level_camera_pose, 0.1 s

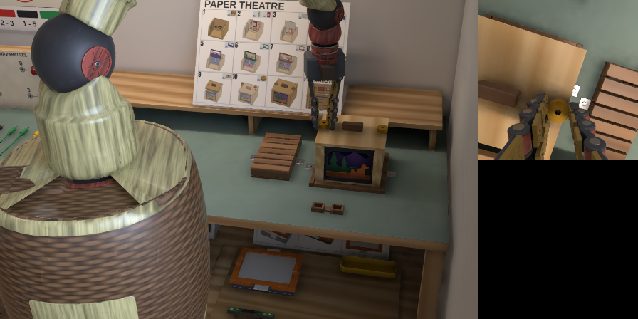R 170 767 1418, 0 100 0, -100 0 -9, 23. Base. Camera 1708, -3 52 85, 100 5 0
R543692604500600500400500491023 B500500500

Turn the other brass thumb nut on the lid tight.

R543692604500600499401500489040
